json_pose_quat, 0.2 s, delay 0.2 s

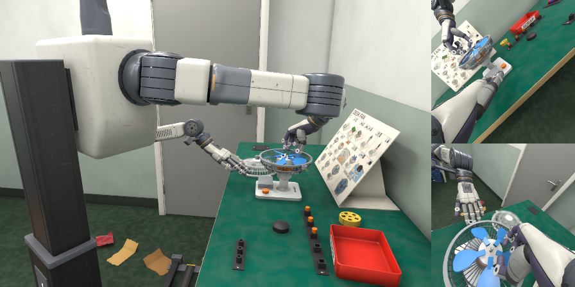R 597 -265 1020, -27 10 -96, 46 89 -4, 11, tips 18 28 108, 19 63 108, 6 44 65, -10 42 58, -22 41 53. L 475 -44 907, 3 -8 -100, -37 93 -9, 29, tips 56 -104 74, 26 -141 100, 4 -153 102, -18 -145 97, -40 -122 85. Base. Camera -334 -716 1356, 72 63 -29, 65 -76 -1
{"right": {"position": [0.597, -0.265, 1.020], "rotation": [0.147, -0.236, -0.960, -0.018], "gripper": 0.011, "thumb": [0.018, 0.028, 0.108], "index": [0.019, 0.063, 0.108], "middle": [0.006, 0.044, 0.065], "ring": [-0.010, 0.042, 0.058], "little": [-0.022, 0.041, 0.053]}, "left": {"position": [0.475, -0.044, 0.907], "rotation": [0.007, -0.187, 0.981, -0.043], "gripper": 0.029, "thumb": [0.056, -0.104, 0.074], "index": [0.026, -0.141, 0.100], "middle": [0.004, -0.153, 0.102], "ring": [-0.018, -0.145, 0.097], "little": [-0.040, -0.122, 0.085]}, "base": [0.000, 0.000, 0.000]}

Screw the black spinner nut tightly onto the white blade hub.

{"right": {"position": [0.597, -0.265, 1.041], "gripper": 0.009, "thumb": [0.018, 0.030, 0.107], "index": [0.018, 0.064, 0.107], "middle": [0.006, 0.043, 0.074], "ring": [-0.010, 0.040, 0.066], "little": [-0.021, 0.039, 0.059]}, "left": {"position": [0.475, -0.043, 0.907], "thumb": [0.056, -0.104, 0.075], "index": [0.026, -0.144, 0.096], "middle": [0.004, -0.154, 0.102], "little": [-0.040, -0.123, 0.085]}}
